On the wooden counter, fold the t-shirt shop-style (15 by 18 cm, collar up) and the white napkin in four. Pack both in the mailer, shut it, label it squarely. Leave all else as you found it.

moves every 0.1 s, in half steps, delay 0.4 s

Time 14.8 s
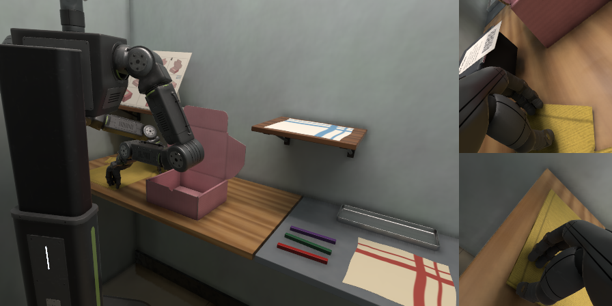C517 R390628533498600502417497556028t513519605i518560605m503559606r490560602l477562592e471573477 L434629573500600500406500535028t513481604i518440605m503441605r490440602l477438592e353558551

R498504499 L498504499
R498506499 L498506499
R498508499 L498508499e502494505
R497508501 L498510499e504492506
hold
Rm500501500 Lm500499500
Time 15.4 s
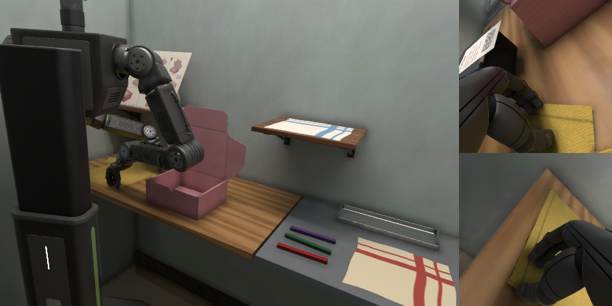C517 R390629533497600502417496556028t513519605i518560605m503559606r490560602l477562592e471573477 L434629573500600500406500535028t513481604i518441605m503441605r490440602l477438592e353557552

R498508499 Lt500499500
Li500499500
Rm500501500
Rt500502499 L498508499
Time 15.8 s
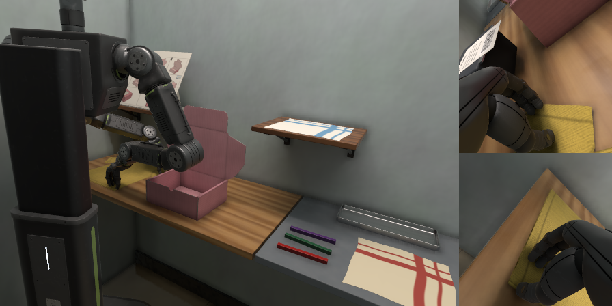C517 R390629533497600502417496556028t513518605i518559605m503559605r490560602l477562592e470573477 L434629573500600500406500535028t513482604i518441605m503441605r490440602l477438592e353556552

Rt500504499i500498500m500498500r500497500l500498500 Lt500497500i500502500m500502500r500503500l500502500
Rt500506500i500496500m500495500r500495500l500496500 L496508500t500495500i500504500m500504500r500505500l500504500
R497506501t500504500i500496500r500495500 Lr500505500l500505500
R497506501t500504500i500496500m500495500r500495500l500495500 L493508501t500495500i500504500m500504500r500505500l500505500
R495506502t501505500i500496500m500495500r500495500l500495500 L493508501t500495500i500504500m500504500r500505500l500506500
R495506502i500496500m500495500r500494500l500494500 L490508503t500495500i500504500m500504500r500505500l500506500
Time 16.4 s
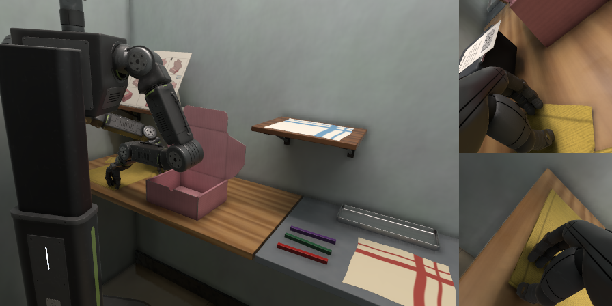C517 R390629533497600502417497556026t512519604i518559605m503558605r490558602l477561592e470573477 L434629573500600500406500535027t513481604i518441605m503442605r490441602l477440592e353556552

R495506502t500504500i500496500m500495500r500494500l500494500 Lt500495500i500504500m500504500r500505500l500506500
R497506503t500505500i500496500m500495500r500494500l500494500 L491508501t500495499i500504500m500504500r500505500l500506500
R497506503t500505500i500496500m500495500r500494500l500494500 L493508501t500494499i500504500m500504500r500505500l500506500
R497506503t500505500i500495500m500495500r500494500l500493499 L493508501t500495500i500504500m500504500r500506500l501506500
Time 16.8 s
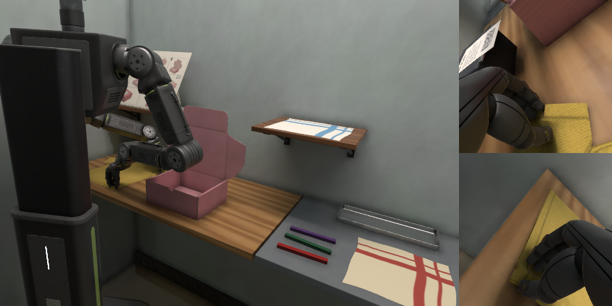C517 R389629533497600502417496556017t512523604i518553605m503552605r490551602l477555592e470574477 L434629573500600500406500535018t513477605i518446605m503447605r490448602l477447592e353556553

R497506503t500506500i500495500m500495500r500494500l501493499 L491508501i500504500m500504500r500506500l501506500
R495506502t500506500i500495500m500495500r500495499l501494500 L491508501t500496500i500504500m500504500r500506500l500505500
R495506502t500507500i500495500m500495500 L491508501t500495500i500505500m500504500r500505499
Rt500508499i500494499m500494500 Lt500495500i500505500m500504500
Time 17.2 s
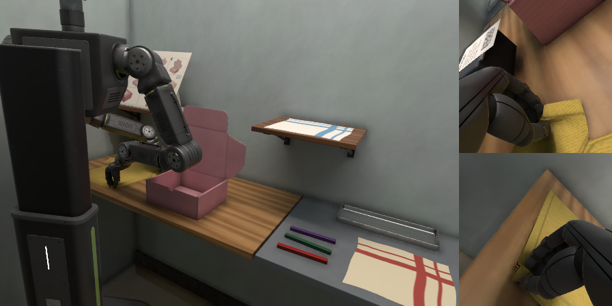C517 R389629533497600502417496556007t512528605i518548605m503547605r489544603l476547592e469574478 L433629573500600500406500535008t513471604i518450605m503452605r490454602l476454592e352556553

Rt501507499i500494498 Lt500495500i500505500m500504500
R499508502t503523492i499489496m501494497 L496508500t500493499i500505499m500505500
Rt505539480i498481491m501490494 Lt500493499i500502499m500503500
Rt508549467i497475485m502486491 Lt502479492i499512496m500505497
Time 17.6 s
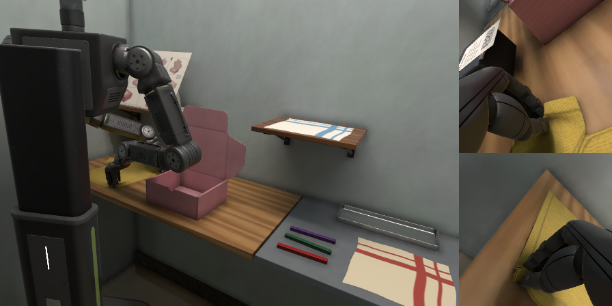C517 R388629534497600502417496556001t512530606i518544606m503542606r489538602l477540592e468574478 L432629573500600500406500535000t513467605i518455606m503456605r489461602l476460592e351556553

Lt504464480i498521490m501510494
Lt507455468i497527485m502513492
Lt507455469i496528485m502513492
hold
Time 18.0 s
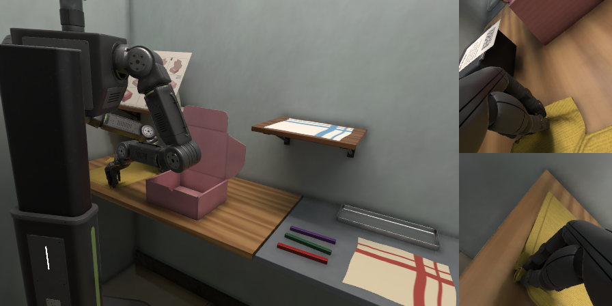C517 R388629534497600503417496556000t512531606i518542605m505542606r489538602l477540592e468575478 L432629573500600500406500535000t513467606i518455606m503458606r489462602l476460592e351556553

Rt508546468m502487492
Lt508461472
hold
hold
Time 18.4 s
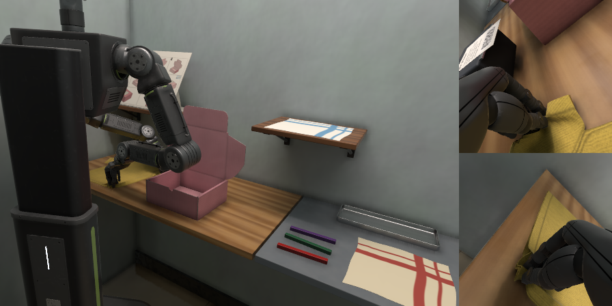C517 R388629534497600502417496556000t512533605i518543606m503541606r489538602l477540592e468575478 L432629574500600500406500535000t511460604i519455606m503463604r489462602l476460592e351557553

R501506498 L496504500500500496500
R500502500498500499500 L493498501497502492500
R500500500497500497500 L490492503495502487500
R498498499i497474485 L488484504494502482500
R498494499497498497500t507545469 L486478507492502477500m502510495
R496492498 L484474508491504475500
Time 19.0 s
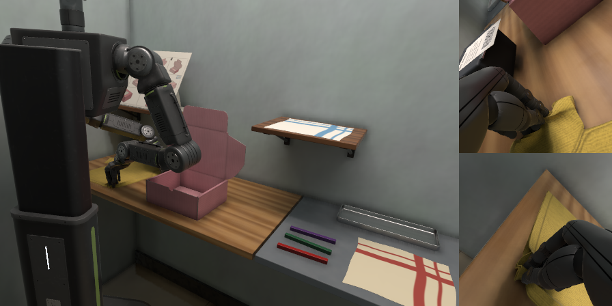C517 R388629534497600502417496556000t513533605i518543606m503541606r489538602l477540592e468575478 L432629574501600500406501535000t511458603i519456606m503462603r489462602l476460592e351557553

R496490500499498497500 L482474508491504475500t508466474m502510494
R496492500499498497500 L479474509491504475500t508476481m501506496
R497492501 L478472511490506477500
R497494501 L475472514490506477500
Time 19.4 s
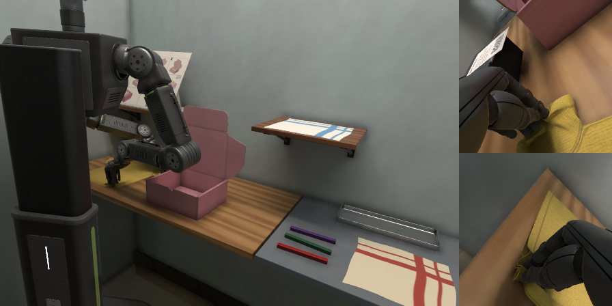C517 R388628534499600501417498556000t513534605i518544606m503541606r489538602l477540592e468575479 L430626574510599496407511536000t511449599i519460605m503464603r489462602l476460592e346558553

R496494500500498500500 L472470515490508477500
R495496502 L467470517492508477500t507477482
R495496502500496500500 L465472518491508479500t502518507i500497501m499491504r500496500l501496500
R495496502 L464476520492510484500
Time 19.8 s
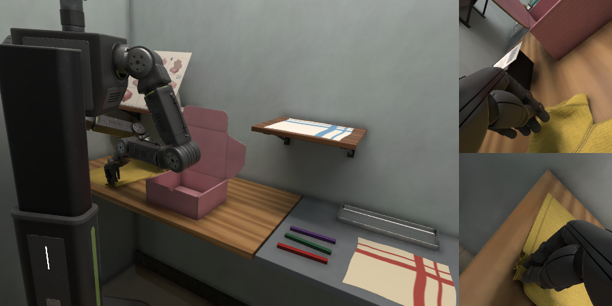C517 R387627535500600500416500555000t513534605i518544606m503541606r489538602l477540592e467575480 L428622576523597490410525537000t511445598i518461604m504467601r489462602l476460592e341560553

R493496501500496500500 L461480521493510486500t501515505m499492503
R493498501 L460482523494510489500t501507503i500503498m499494502
R490498503500496500500 L456484523495510491500t500507504
R490498504500496500500 L456486523497510492500t500510505i500500498m498493503
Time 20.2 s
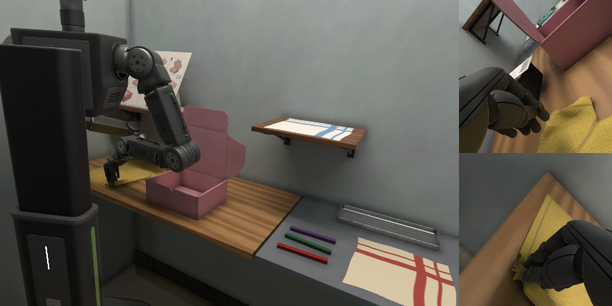C517 R387625535500600500416500554000t513534605i518544606m503541606r489538602l477540592e467575481 L423617578534593485416537539000t511448599i519459605m504466602r489460602l477458592e337561552

R490498504500496500500 L461488521498510495500t499513506i501498499m498493503
R492500503500496500500 L469492518
R496500500 L481496510499504497500t499511504
Lt499509504
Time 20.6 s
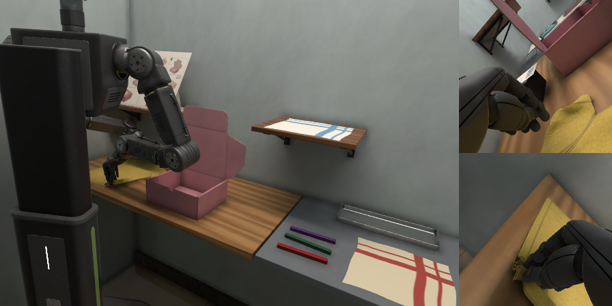C517 R386625535500600500415500552000t513534605i518544606m503541606r489538602l477540592e467576482 L417614582538590480420543542000t511448599i519461603m504465601r489458602l477456592e336560554

hold
Lt498509504i501498501
Lt498512504i501497501m499495502
Li501497501
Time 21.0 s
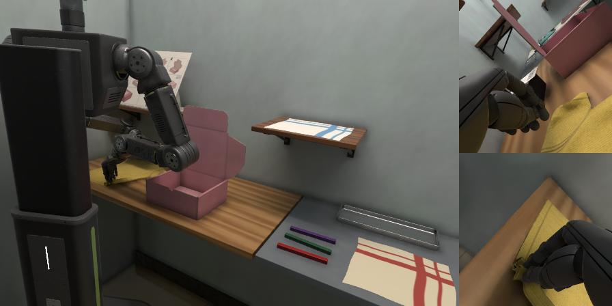C517 R384624536500600500414500551000t513534605i518544606m503541606r489538602l477540592e466576484 L413612585539589478423545545000t512451600i519461602m503463601r489458602l477456592e335558555

Lm500495502
Li501498501
Lt497511503
Li501498501
Li501498501
Lt496509503i502500500m499497501
L503502497501500503500t496512504i502499501m499493503r500497501l499498500
L510506491502500505500t495523505i502488503m498484504r499488502l498489501
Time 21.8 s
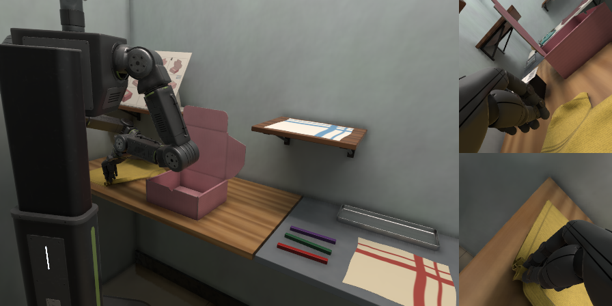C517 R384624536500600500414500551000t513534605i518544606m503541606r489538602l477540592e466576484 L413612585540589477423546545000t513451601i520460603m503462601r489458602l477456592e335558555

L519508486503500508500t496531505i501476503m498476504r500479501l499480500e503496503
L527512481506498511500t496531503i501477501m499476502l501480500
L533514477507498514500t499520500i500484500m501484500r501491499l501487499
L537518474509498515500t501510499i499493499r500493499l501493499
L540520471510498517500t502504499i498497500m501497500
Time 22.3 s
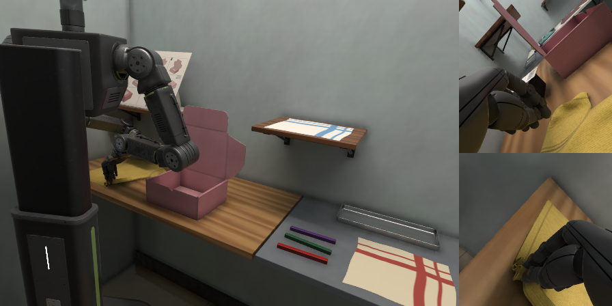C517 R384624536500600500414500551000t513534605i518544606m503541606r489538602l477540592e466576484 L413612585539589478423545545000t512457603i522457604m503458602r489454603l476453593e335558555

L542522472510496517500i497499500
L544522471511496520500t502500499i497500500r500499500
L544522472511498520500
L539522473512498518500t501500500
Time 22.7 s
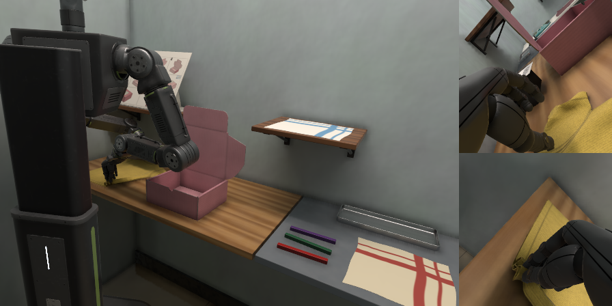C517 R384624536500600500414500551000t513534605i518544606m503541606r489538602l477540592e466576484 L417614582533593481420538546041t509488606i523434605m502433605r489436603l477432592e336558555

L537522474510500517500i499500500m500501500
L533522477508498516500t501500500
L531520478508500516500i499500501m501501501e535486504
L527522481508500516500e534482507
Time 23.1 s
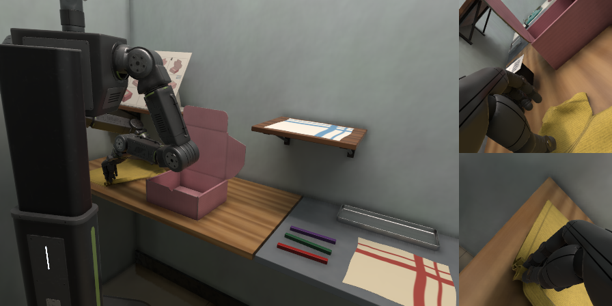C517 R384624536500600500414500551000t513534605i518544606m503541606r489538602l477540592e466576484 L424618578524596487415527546043t511488605i519433605m503433605r489433602l477431592e340558555

L527520483510500517500e536480508
L521522485509500515500e533486503
L518520488508500512500e529490499
L510522491
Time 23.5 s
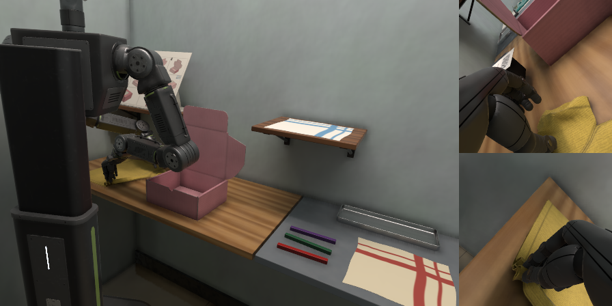C517 R384624536500600500414500551000t513534605i518544606m503541606r489538602l477540592e466576484 L429621574515599492413517547043t512488605i518433605m503433605r489433602l477431592e345557554

L505522493
L502522496
L502522496
L501520498
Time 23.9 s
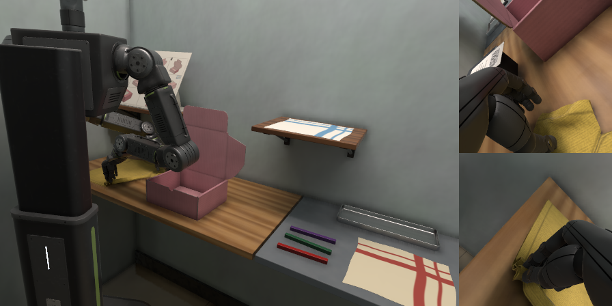C517 R384624536500600500414500551000t513534605i518544606m503541606r489538602l477540592e466576484 L432624572506600496412507547042t512488605i518433606m504434606r489433602l477431592e350555555

L500518500
L498512499
hold
Lt500499500
